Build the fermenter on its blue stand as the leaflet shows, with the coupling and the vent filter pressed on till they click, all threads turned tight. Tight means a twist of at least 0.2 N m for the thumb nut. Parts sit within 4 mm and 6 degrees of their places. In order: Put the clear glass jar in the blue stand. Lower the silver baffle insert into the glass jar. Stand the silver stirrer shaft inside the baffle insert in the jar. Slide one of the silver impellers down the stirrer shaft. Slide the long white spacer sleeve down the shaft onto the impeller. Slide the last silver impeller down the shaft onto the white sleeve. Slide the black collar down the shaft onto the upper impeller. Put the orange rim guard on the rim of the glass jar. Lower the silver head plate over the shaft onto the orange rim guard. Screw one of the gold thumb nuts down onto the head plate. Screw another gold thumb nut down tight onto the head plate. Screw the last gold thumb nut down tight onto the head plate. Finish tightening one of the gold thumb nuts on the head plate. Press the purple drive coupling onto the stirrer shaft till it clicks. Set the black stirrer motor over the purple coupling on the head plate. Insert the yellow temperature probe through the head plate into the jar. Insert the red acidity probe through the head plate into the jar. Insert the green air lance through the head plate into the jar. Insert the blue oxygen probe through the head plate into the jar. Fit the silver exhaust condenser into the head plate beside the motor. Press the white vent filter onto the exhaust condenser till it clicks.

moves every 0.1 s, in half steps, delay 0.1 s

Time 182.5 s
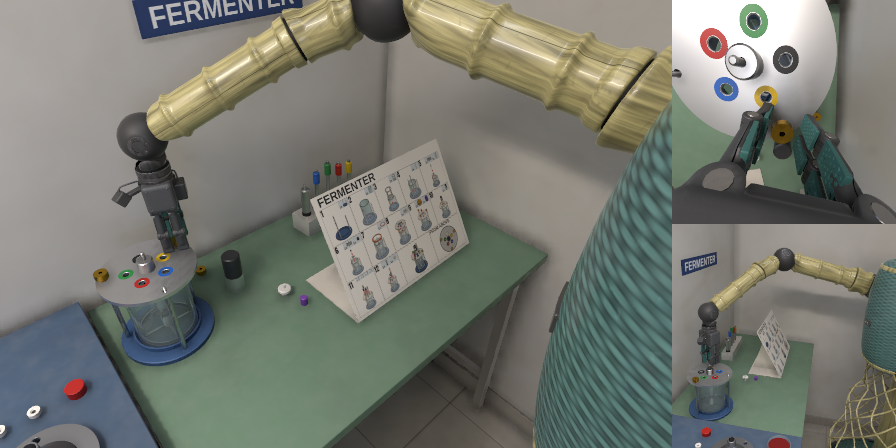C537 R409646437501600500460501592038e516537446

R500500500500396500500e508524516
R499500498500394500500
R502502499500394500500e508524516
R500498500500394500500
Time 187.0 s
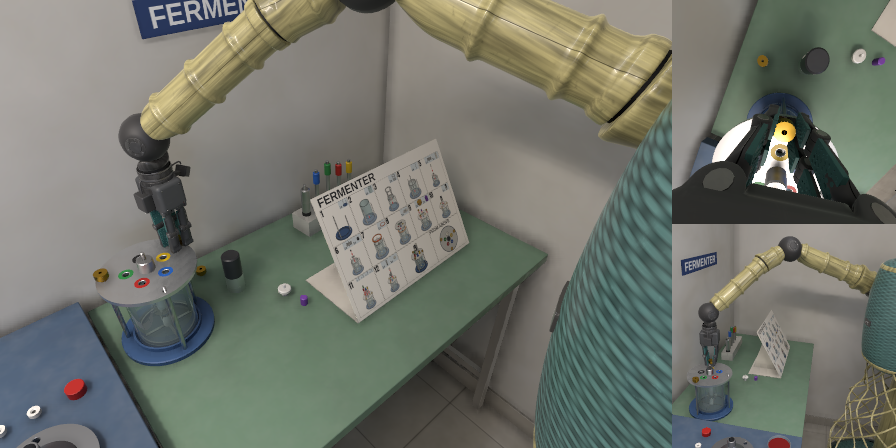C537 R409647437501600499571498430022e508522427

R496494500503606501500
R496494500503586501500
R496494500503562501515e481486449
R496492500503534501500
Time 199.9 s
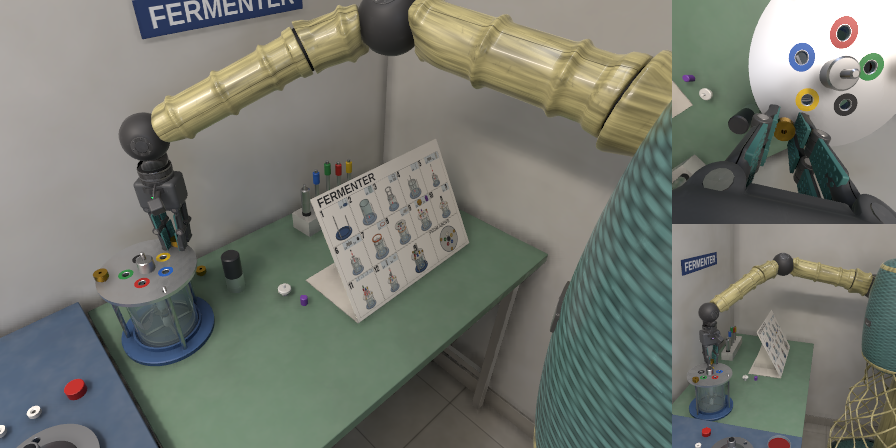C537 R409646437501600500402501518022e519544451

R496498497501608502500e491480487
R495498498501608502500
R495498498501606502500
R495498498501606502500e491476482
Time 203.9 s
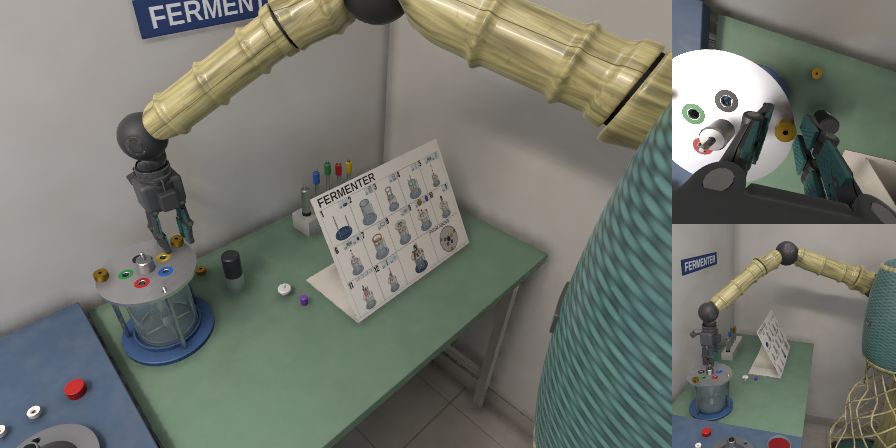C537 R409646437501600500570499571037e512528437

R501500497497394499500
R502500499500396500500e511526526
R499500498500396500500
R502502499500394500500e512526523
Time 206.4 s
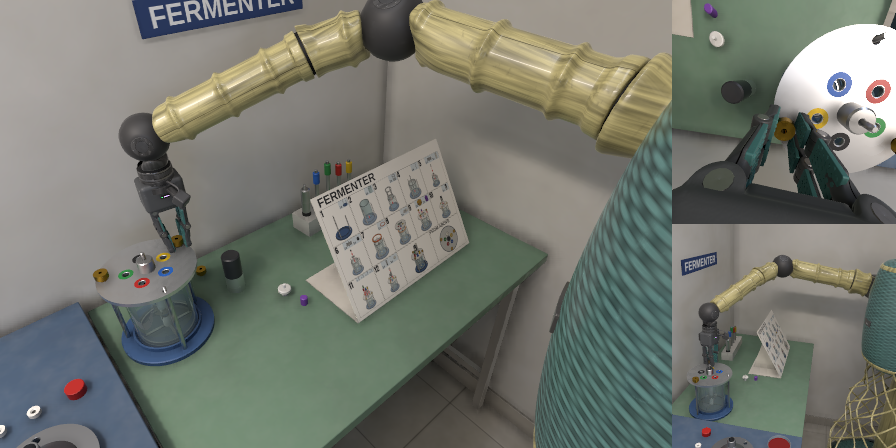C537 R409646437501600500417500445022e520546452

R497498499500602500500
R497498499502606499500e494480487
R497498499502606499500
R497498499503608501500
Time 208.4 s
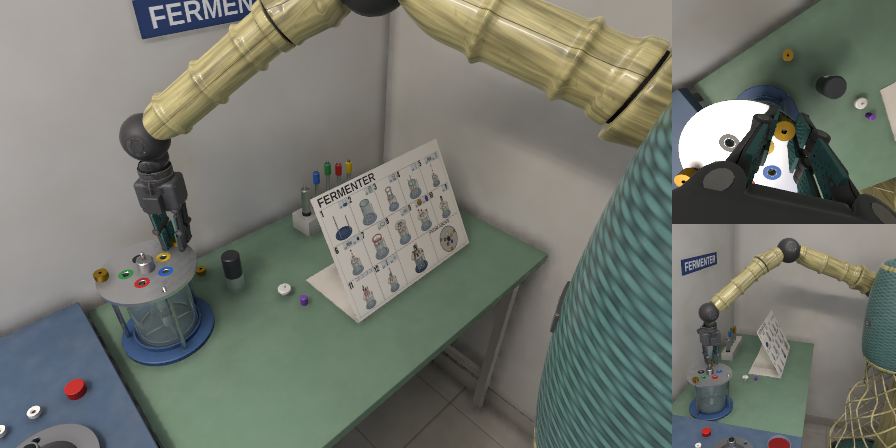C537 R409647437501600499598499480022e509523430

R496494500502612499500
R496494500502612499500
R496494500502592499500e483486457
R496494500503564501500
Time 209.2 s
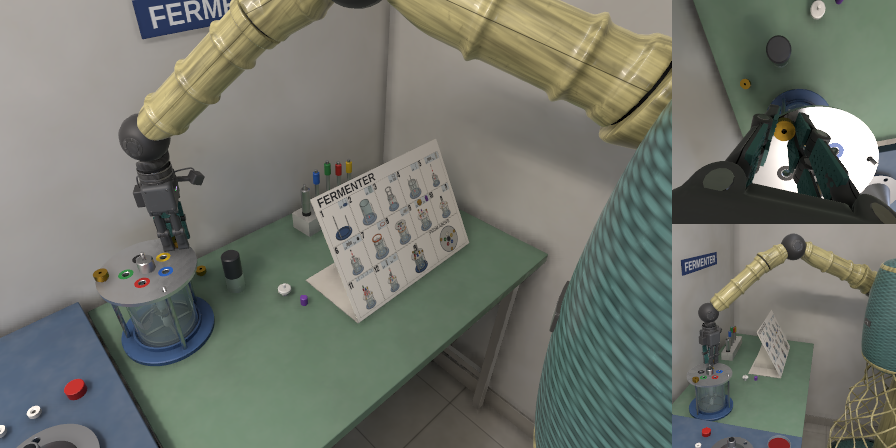C537 R409647437501600499517499401022e503518416

hold
hold
hold
hold
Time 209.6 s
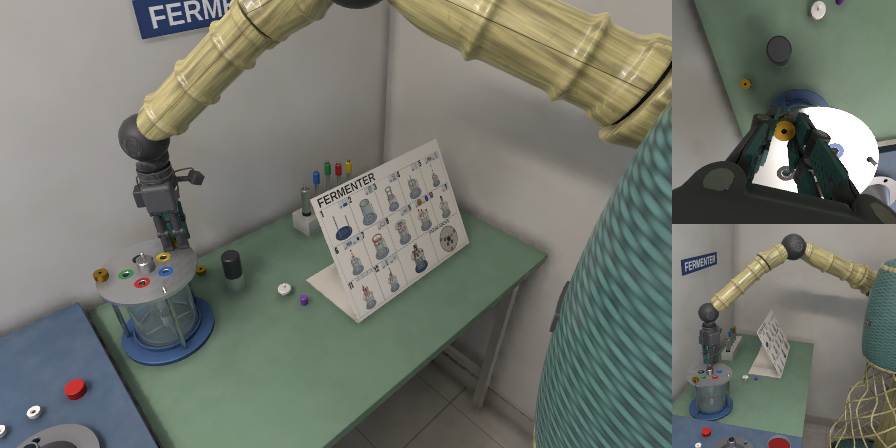C537 R409647437501600499521499402022e503518416

R499500498500504500500
R499500498500508500500
hold
hold
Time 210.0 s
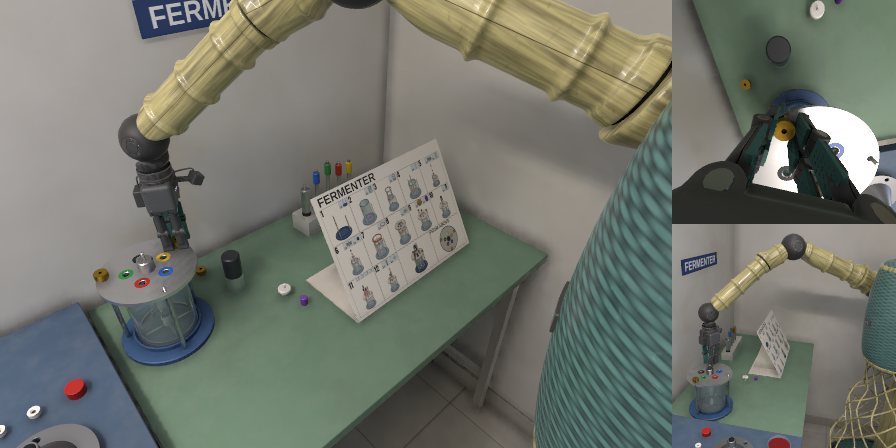C537 R409647437502600499520499402022e503518416

R499500498500502500514
hold
hold
hold
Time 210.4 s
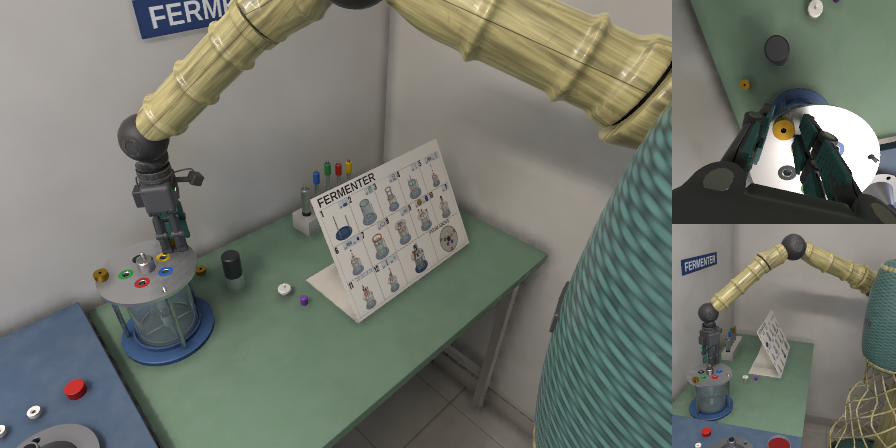C537 R409647437502600499518499402036e503519416

R501496502
R501478502
R501456502500496500500
R500442504500484500500
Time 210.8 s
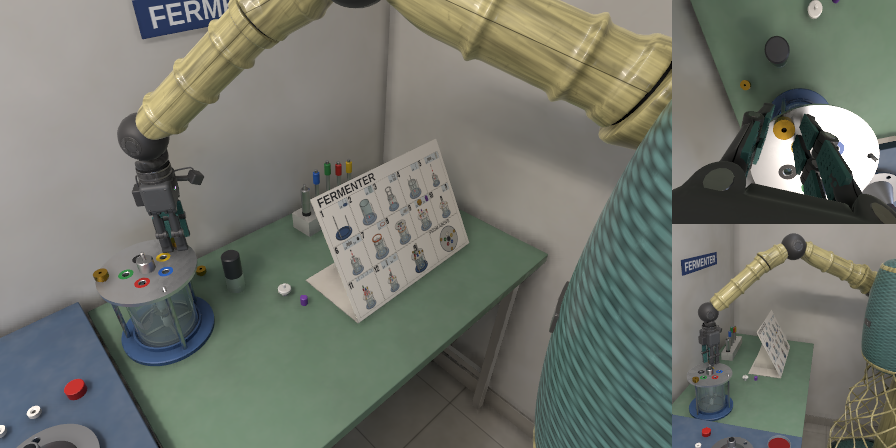C537 R409645437502600499518499402036e504517416

R501444511500470500500
R498464519500450500500e522490531
R496486524500434500503e517510543
R497502530500426500500e514522546
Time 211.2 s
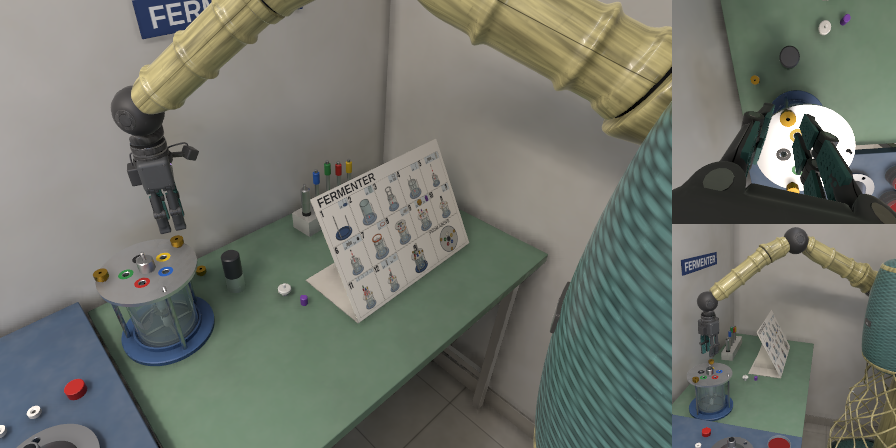C537 R409634439501600500539499408036e507512419

R496506529500424500500e513526543
R498506528500424500500e514528540
R498506528500424500503e513528538
R498506528500424500500e513528538
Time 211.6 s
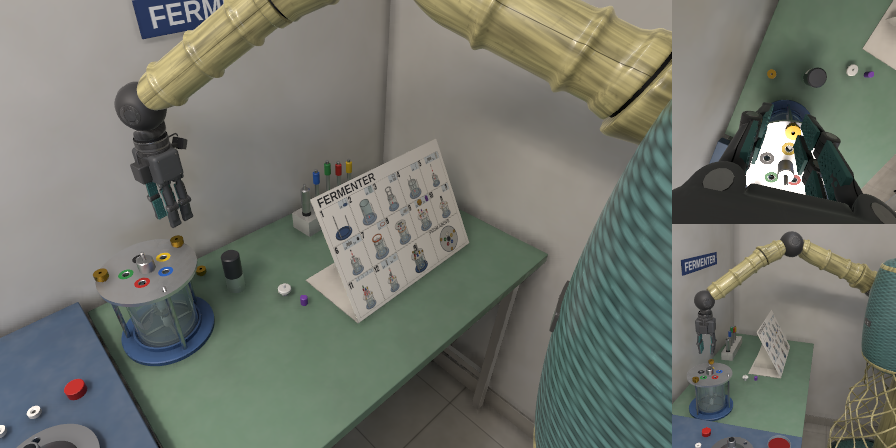C537 R408635446501600500582499443039e510517428

R496506529500424500500
R496508529498424501500
R498508528500424500500
R498512528500424500500
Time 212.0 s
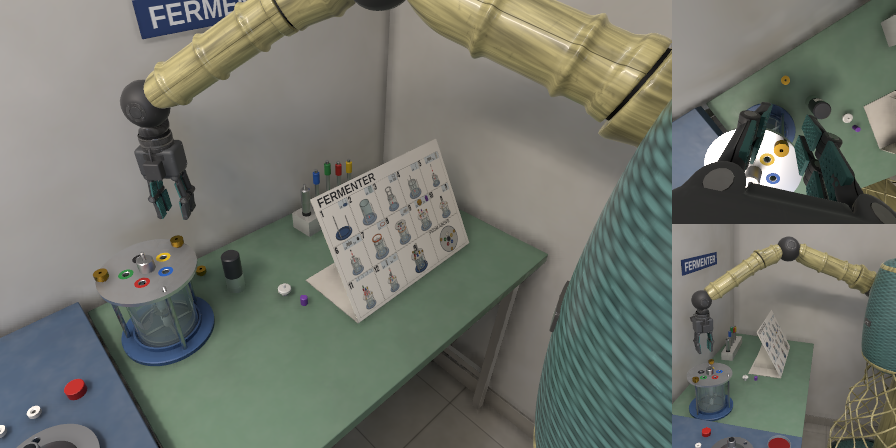C537 R408636451501600500600499490042e513524436

R496518527500424500504e508542530
R497542526500428500500
R497570526500432500500
R497598521500444500500
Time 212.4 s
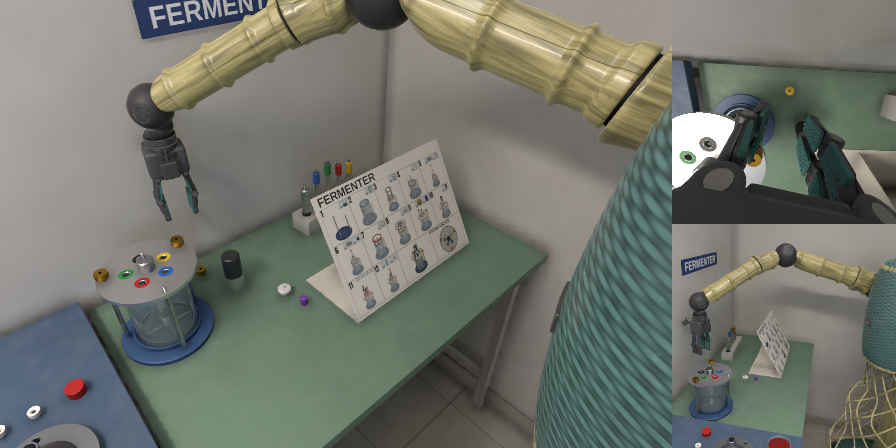C537 R407641458501600500586500551046e514533442

R496618515500456500500e486598507
R496624511500462500500
R498622510501466502500
R499600507501474502500
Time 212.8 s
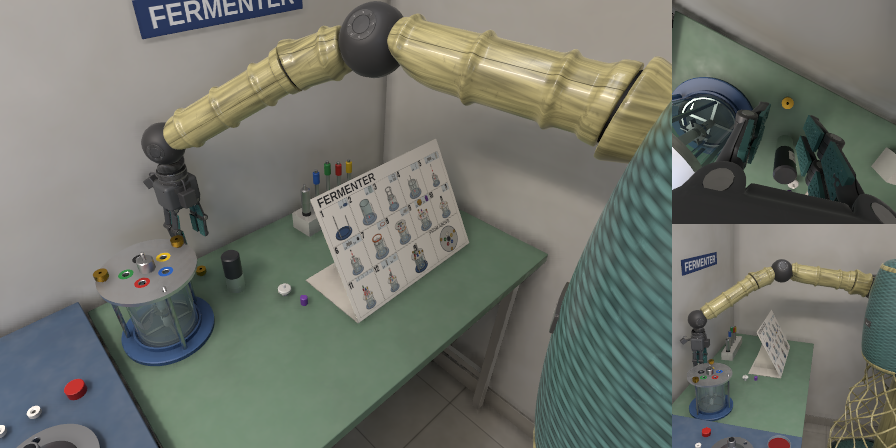C537 R406665462501600499562500578046e511553443

R500578504501480502500
R497550504501488502500
R499528503500494500500
R500510500
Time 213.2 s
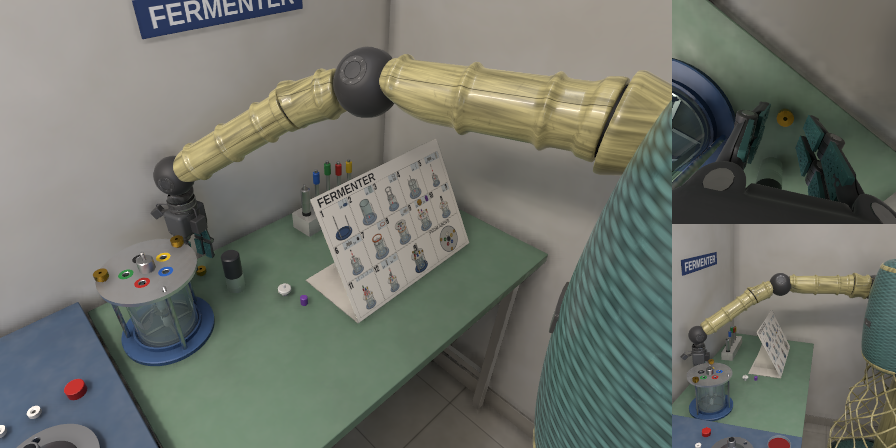C537 R406682463501600499549501587046e509568441

hold
hold
R500500500
R500504500500500500497
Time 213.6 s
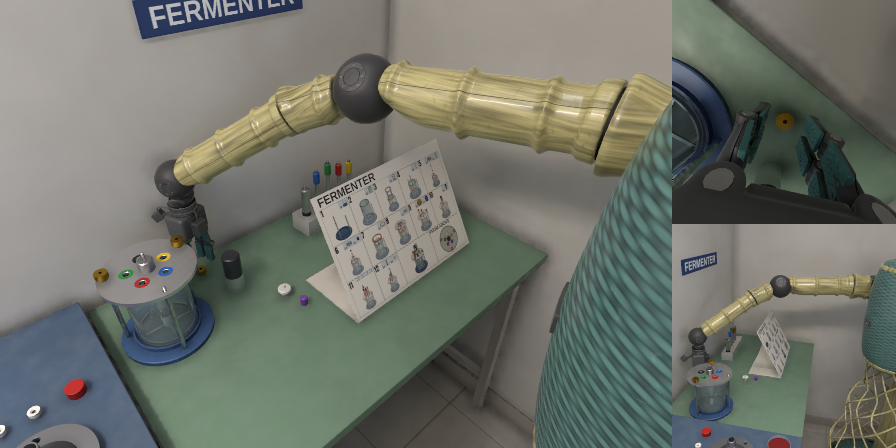C537 R406684464501600499548501588046e509569440

R500518500
R502532499503498501495
R502536499
R500526500
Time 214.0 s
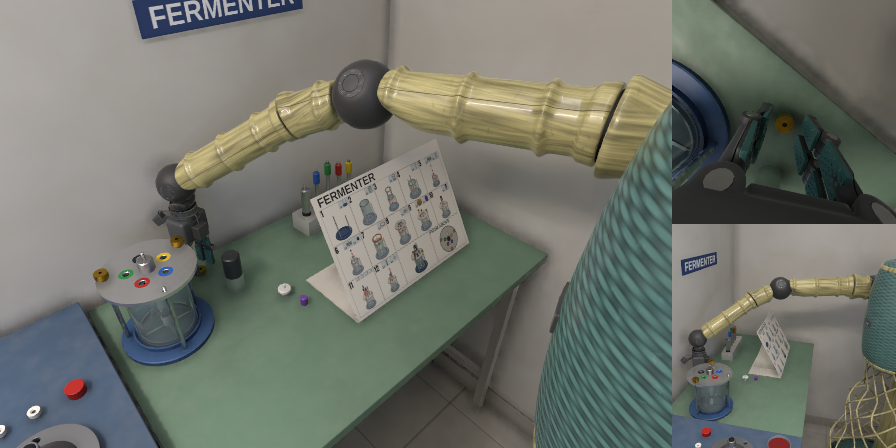C537 R406688464501600499548500588038e508572439

R500514500
hold
hold
R500498500500500500462
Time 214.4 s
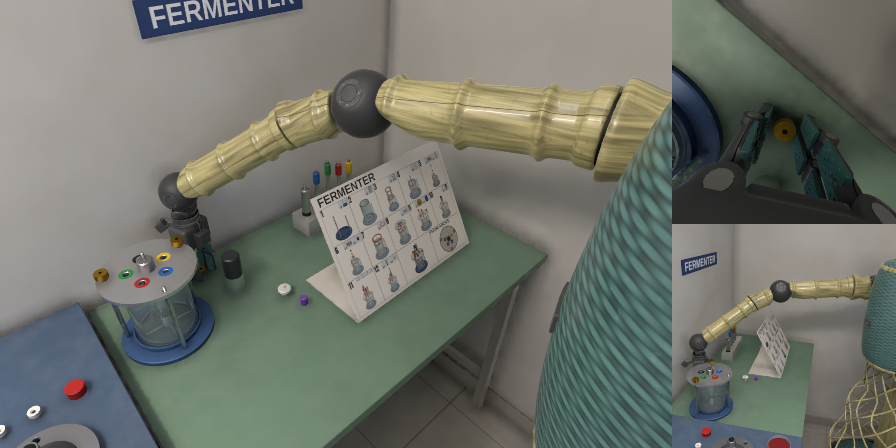C537 R406692464500600500547500588038e508575438

hold
hold
hold
hold
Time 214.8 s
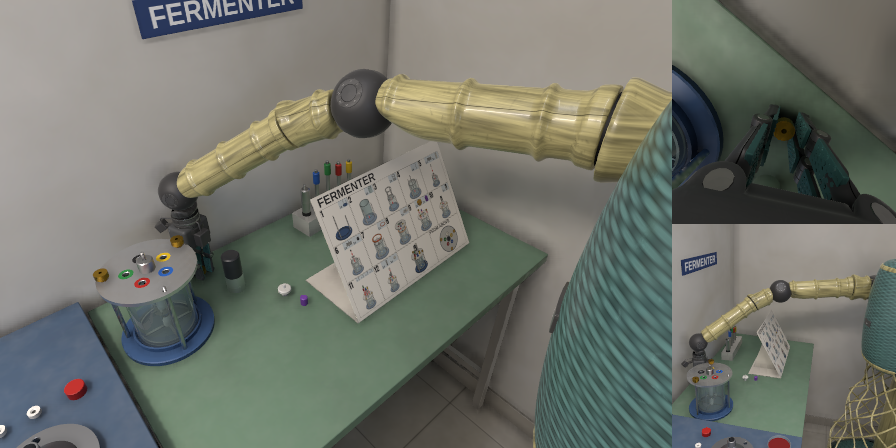C537 R406692464500600500547500588022e508575438

hold
R501478497500498500500e506486513
R502452495500492500500
R502418490500484500500
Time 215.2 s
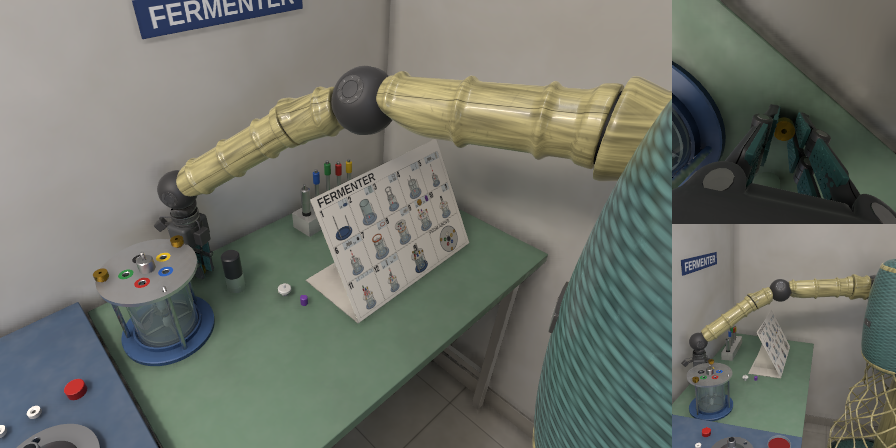C537 R406691463501600500547500588022e508574439

R502394481500476500500
R501376479499470498500
R502370477499464498500e522404518
R503366474499462498500e527410518
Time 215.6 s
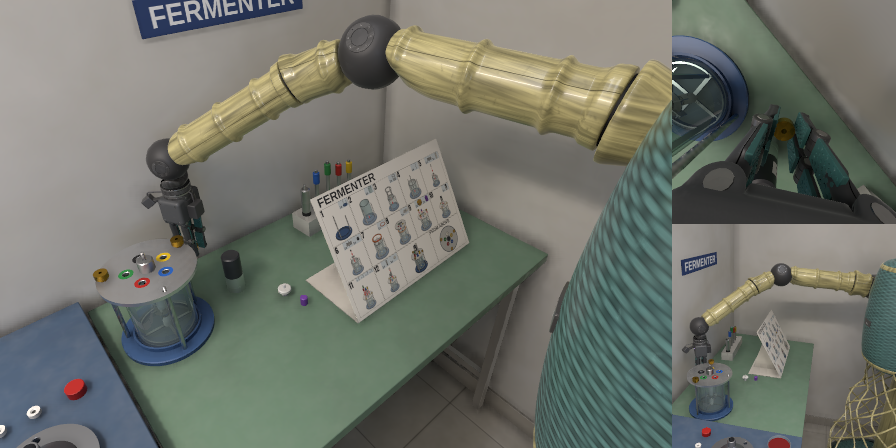C537 R407666460500600501528499596022e511555443

R504370473499458498500
R504382467499448498500
R503404458499438498500
R503438453499430498500
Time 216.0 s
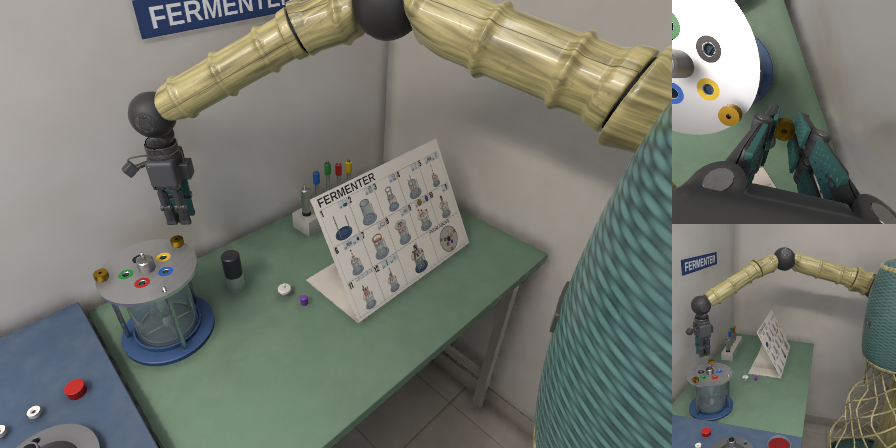C537 R407640453500600501493499600022e517536446

R504466451499424498500e513484509
R504484451499420498500e512496510
R504488451500420500500e509498509
R503488447500420500500
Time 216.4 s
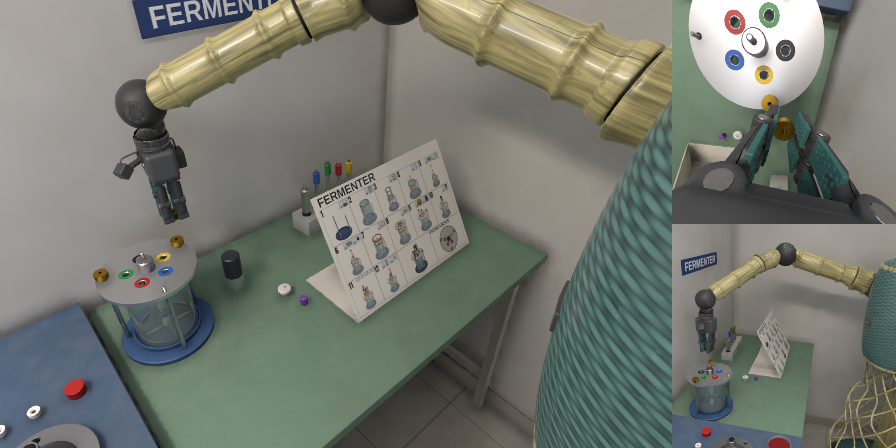C537 R408633443500600500440500580022e520531447

R505488448500422500500
R505488448499422498500
R504490451497422499500e503506505
R504492451499422498500e504512507
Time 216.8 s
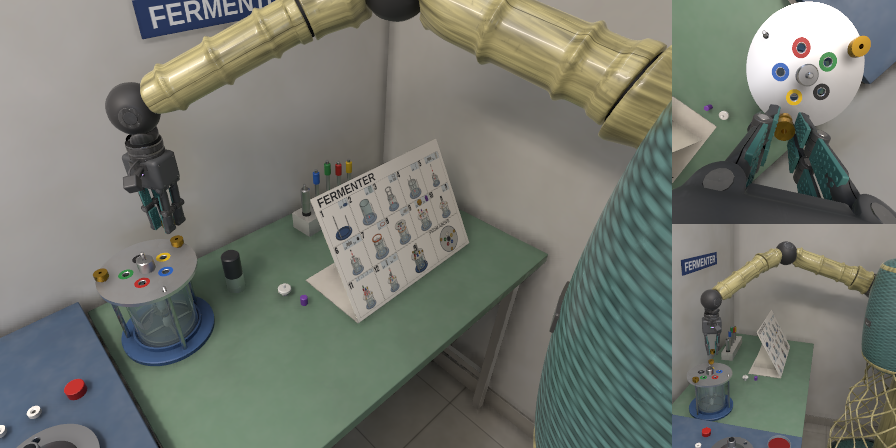C537 R409631432500600500406500533022e521529448

R506496450500420500500
R505496448500420500500
R505496448499420498500
R503500449499420498500e496514500
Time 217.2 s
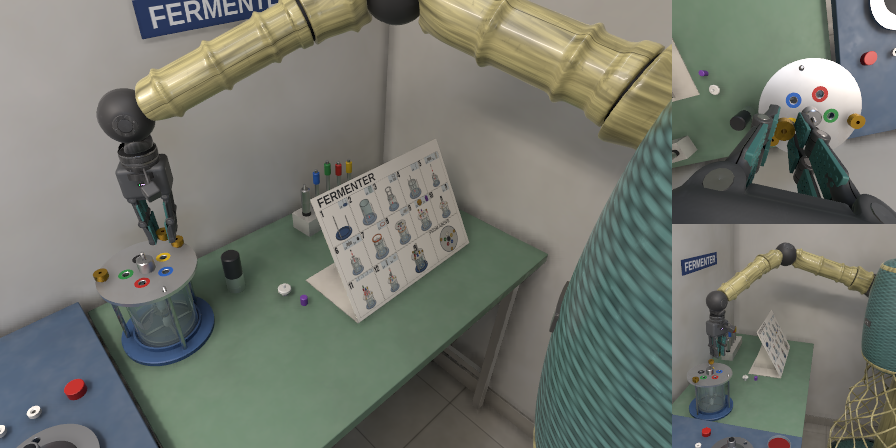C537 R411630421500600500403500474022e521531448

R503508449497422499500e496520502
R503522449498422501500e491526500
R504532451500422500500e487530496
R503538453500428500500e486530494
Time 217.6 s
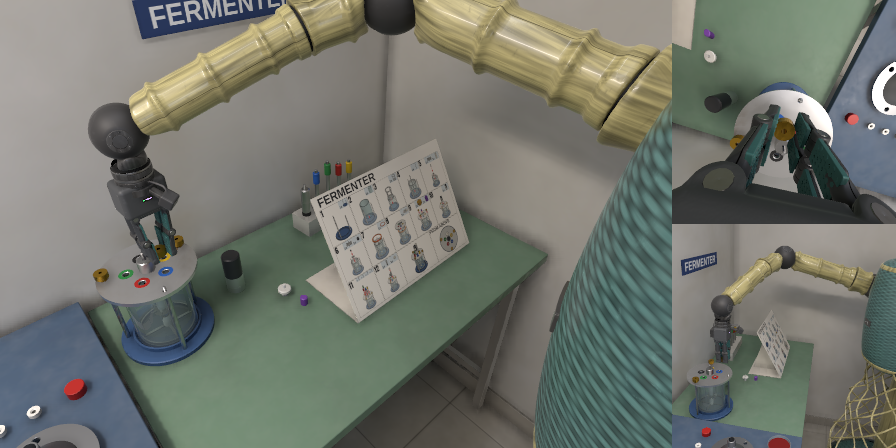C537 R412632410500600499434499424022e519535448

R504540460500440500500e486530494
R503530474500458500500e491520496
R502520486500476500500e494514496
R501506493e497508499
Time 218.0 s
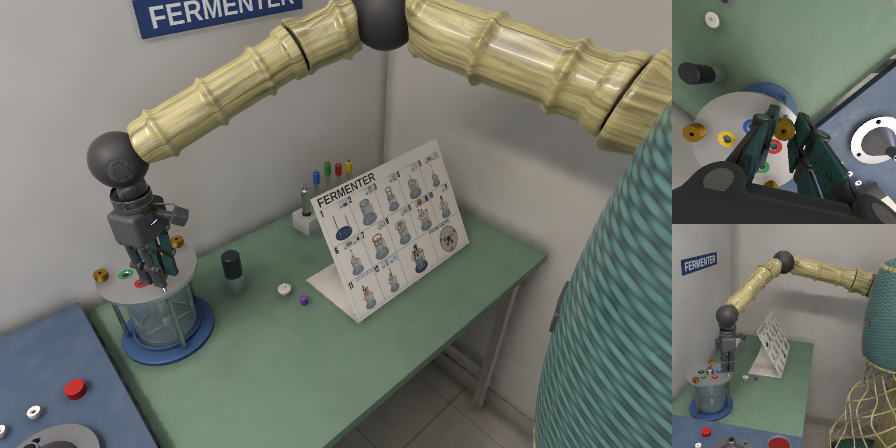C537 R412640403501600500468500405022e516540447

hold
R500498500500500500500
hold
R502502499
R502510499
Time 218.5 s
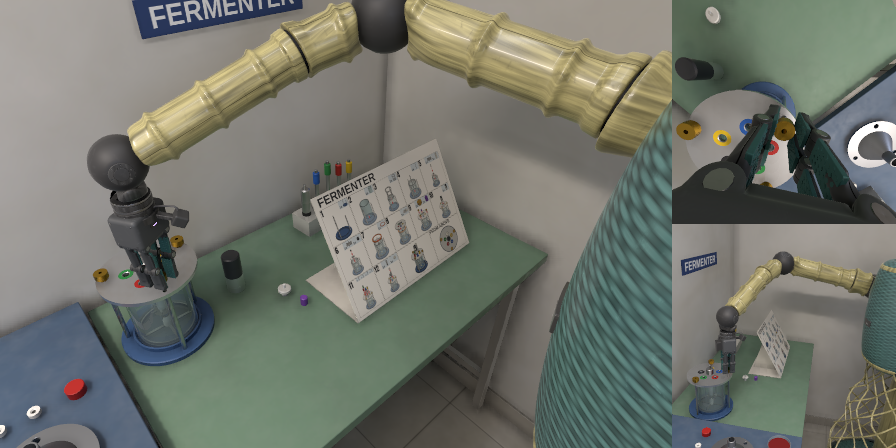C537 R412641403501600500471500404022e516541447

R501520502
R501522502
R500518500
R500518500
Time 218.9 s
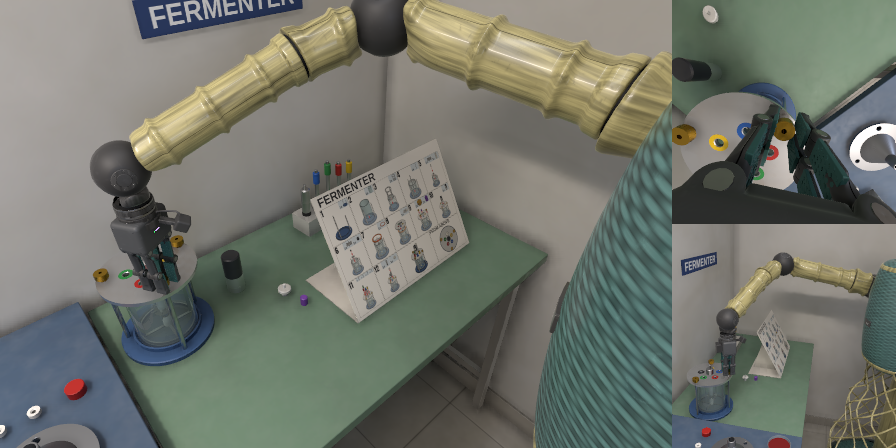C537 R413643403501600499471500404022e516543447

hold
R498504501
hold
R498504501500508500500
R498504501500544500500e498494496
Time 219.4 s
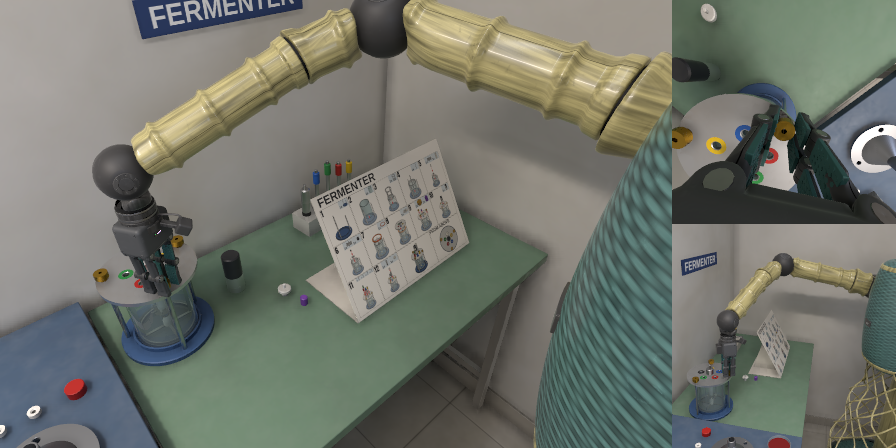C537 R413645403501600499471500404022e516543446

R498504501500584500500
R498504501500604500500e495482489
R498504501500608500500
R498504501502608499500e493480486
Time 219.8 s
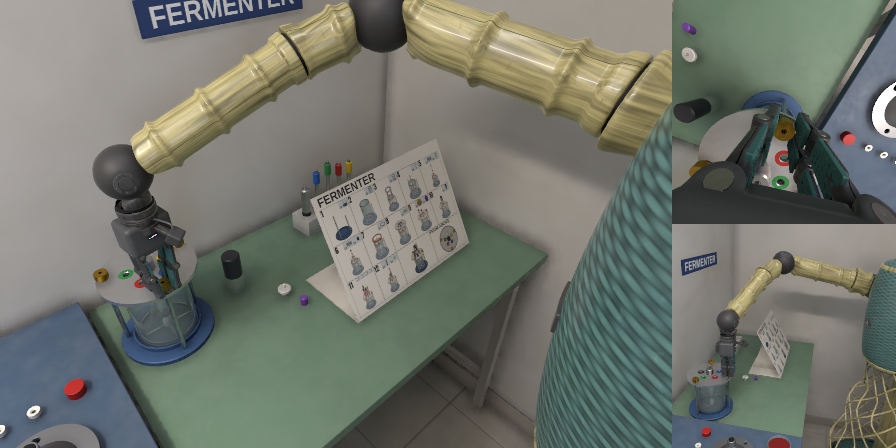C537 R413645403501600499427500431022e515540445

R498504501502608499500
R498504501500608500500e491476482
R498504501502610499500
R496504502502608499500e491474478
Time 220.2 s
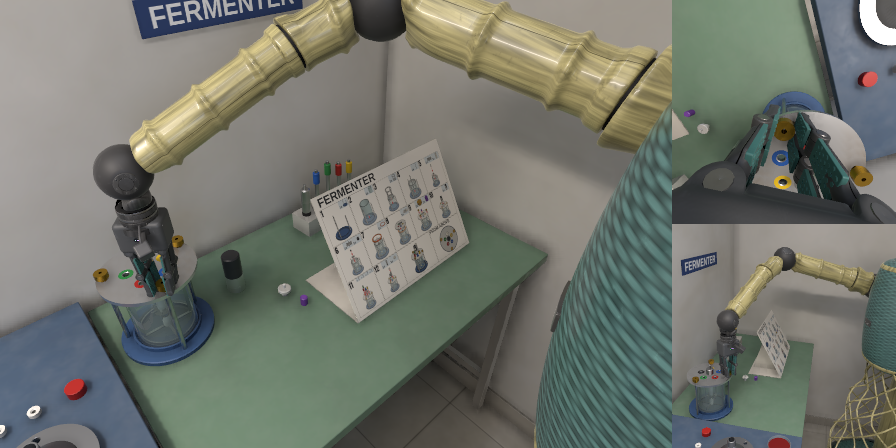C537 R413645403501600499400501504022e514535442

R496502502502608499500
R496502502500610500500e490474476
R496502502500610500500
R496502502502608499500e489472470
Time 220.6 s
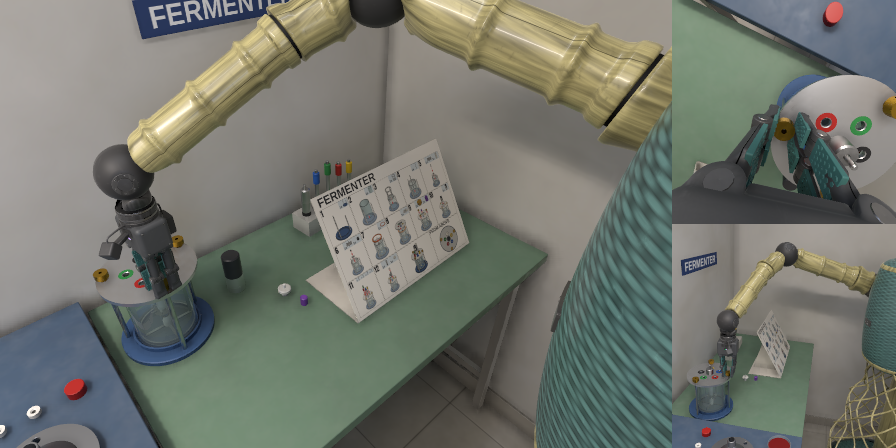C537 R413645403501600499433501574022e512529437

R496502502502608499500
R496502502500608500500
R496502502500610500500e487468462
R496502500502610499500e487472462
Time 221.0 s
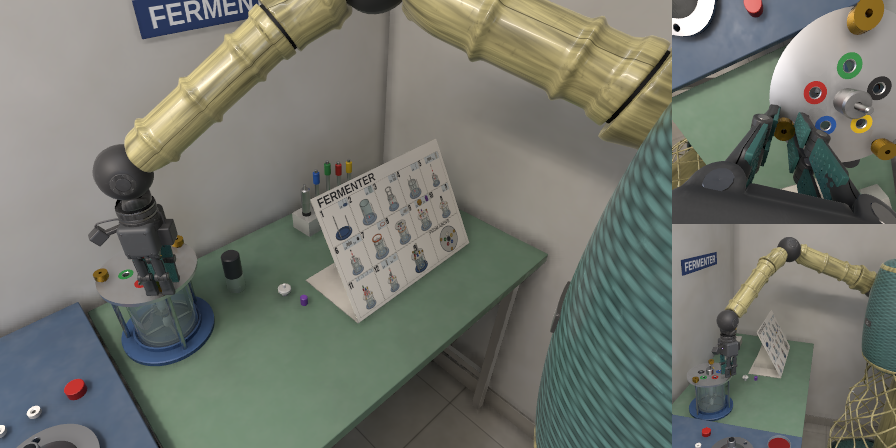C537 R413645403501600499507501600022e510522430

R496500502502608499500
R496500500502608499500
R496500500502608499500e486472449
R496500500503608501500
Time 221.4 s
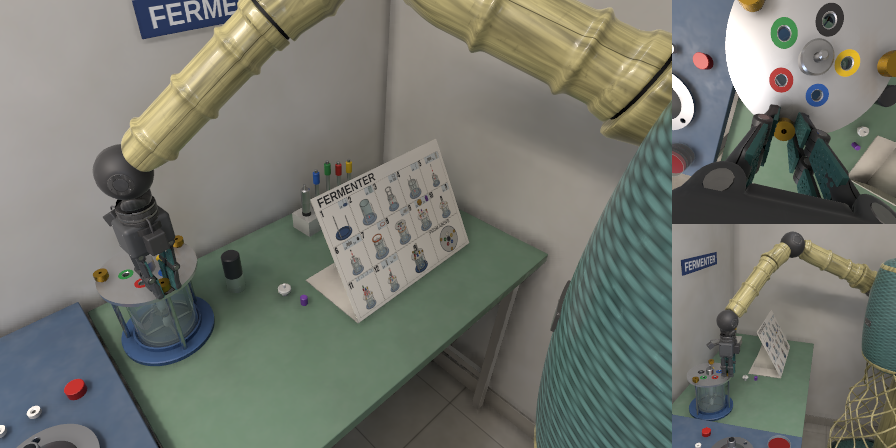C537 R413645403501600499576500565022e507516421

R496500502502608499500
R496500500502610499500e485478443
R496500500502610499500
R496500500502608499500
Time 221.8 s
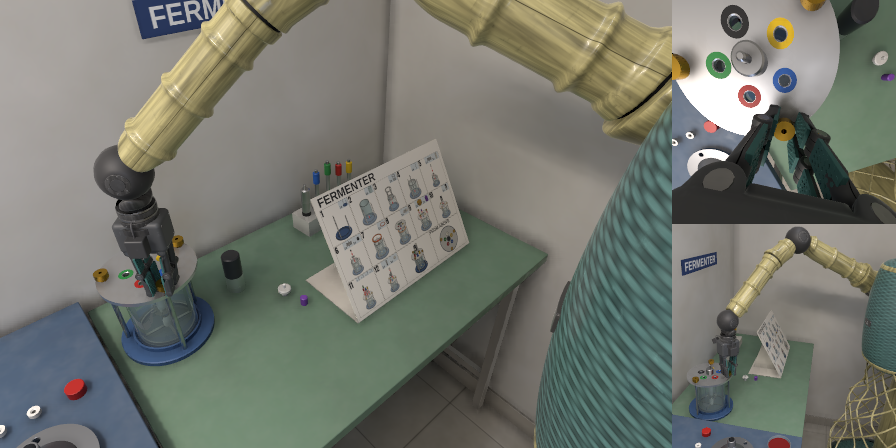C537 R413645403501600499599499490022e504510410

R496498500502608499500e484484437
R496498500502608499500
R496498500500606500500
R496498500501586502500e491492451
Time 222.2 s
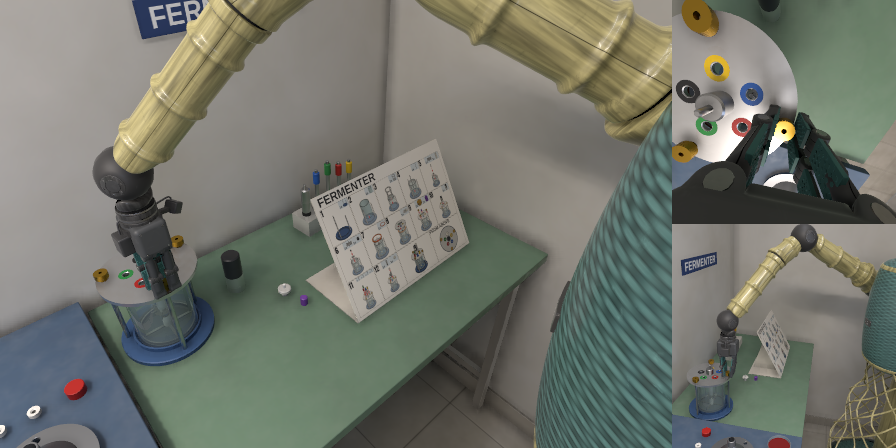C537 R413646403501600499562499422022e501507397

R496498500502562499516
R496498500500536500500
hold
hold
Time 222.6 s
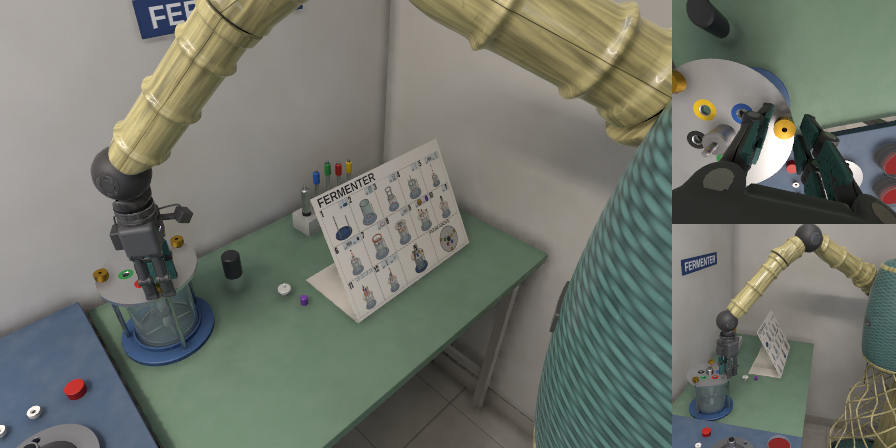C537 R412646403501600499519499402038e499506390

R502498499501492502500
R500500500500456500500
R500500500500414500500e511506548
R501500502500394500500
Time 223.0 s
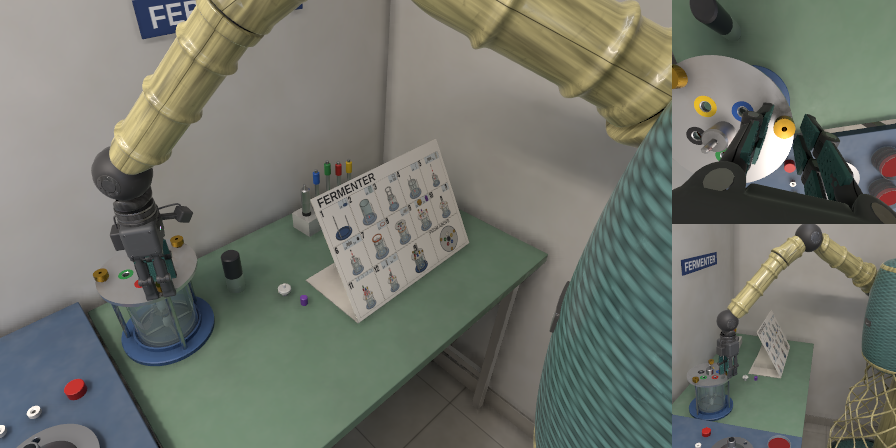C537 R413645403501600499532499405038e500506391

R501500502500392500500e514512564
R502500499500392500500
R499502498500392500500
R499502498500392500500e515522562
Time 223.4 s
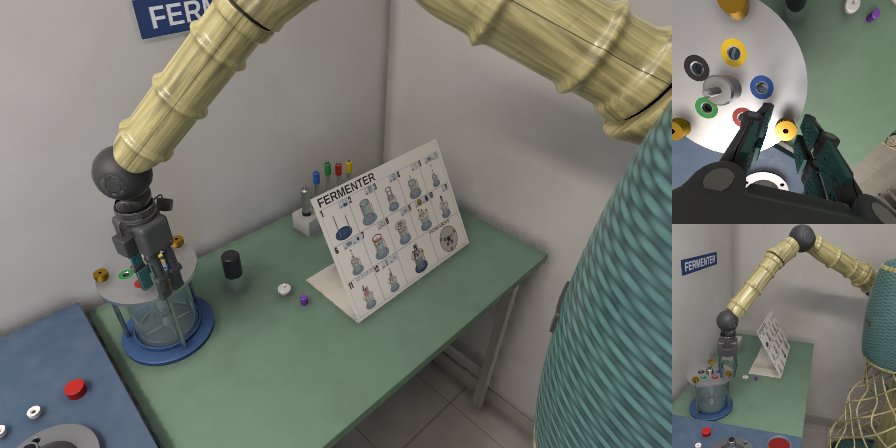C537 R413645403501600500585499447038e503508404

R500500500500392500500
R501500502500392500500
R502500499499392498500e514530555
R502500499499392498500
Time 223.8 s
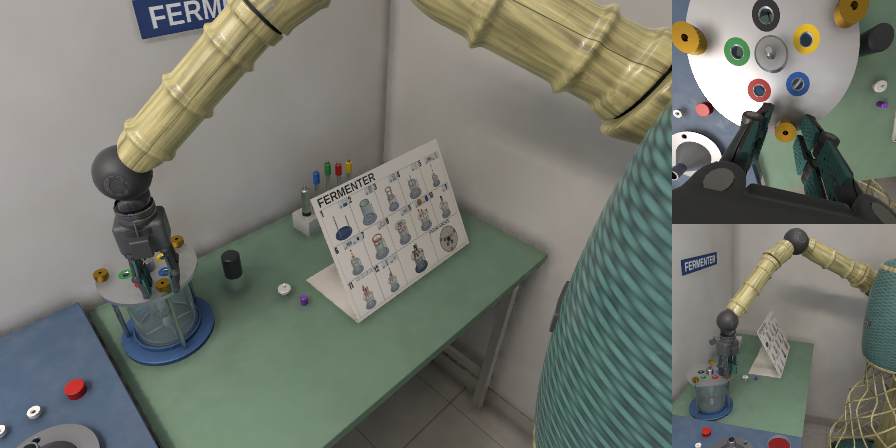C537 R412645403500600500597500526038e506513416

R500500500498392501500
R500502500498392501500e514532545
R500500500500392500500
R500500500500392500500e511534539
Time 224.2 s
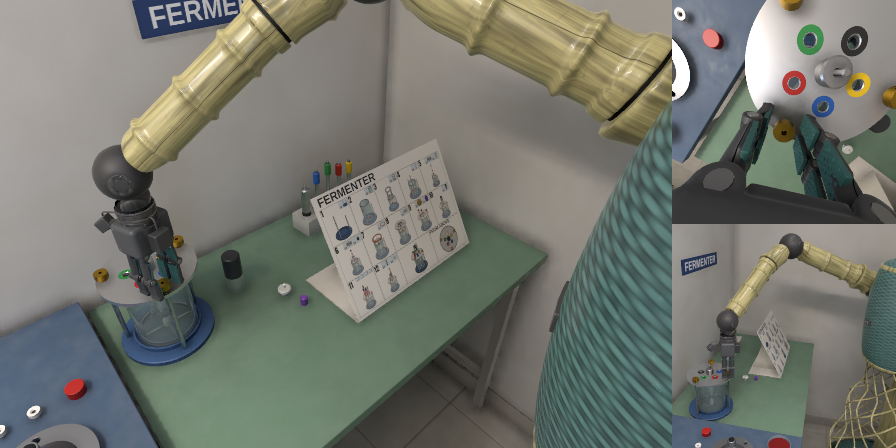C537 R412645403501600499547500588038e509520427

R500500500500392500500
R502502499500392500500e512536537
R500500500500394500500
R502502499500392500500
